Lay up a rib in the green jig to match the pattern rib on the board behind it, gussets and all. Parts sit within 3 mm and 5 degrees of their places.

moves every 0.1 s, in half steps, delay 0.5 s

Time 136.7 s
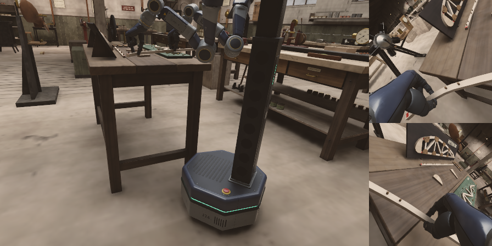C524 R483533596500600500425500566002t516535624i518558626m506545563r490542556l478541551e565523557 L440533532500600500596500474002t514466624i516443625m506455563r490457556l478458551e526527524

hold
B498497505
B494492513
B490487523
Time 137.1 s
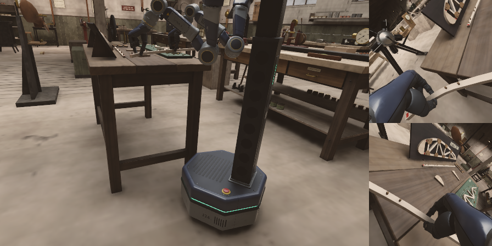C524 R483533595500600500423500564002t516535624i518558626m506545563r490543556l478541551e566523558 L443533530500600500597500476002t515466624i516443625m506455563r490457556l478458550e529528521

B487482532
B484477540
Rt504521492 B480472548
B478467556
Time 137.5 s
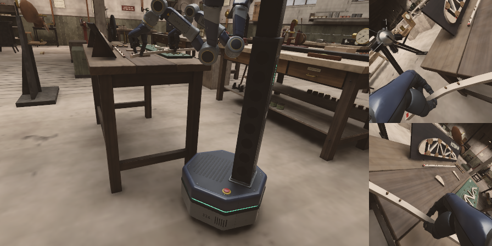C524 R483533595500600500423500563002t516535624i518558626m506545563r490543556l478541551e567523558 L443533529500600500597500477002t515466624i516443625m506455563r490457556l478458550e529528521

B476463562
B473460568
L502498504 B471457573
B471455577
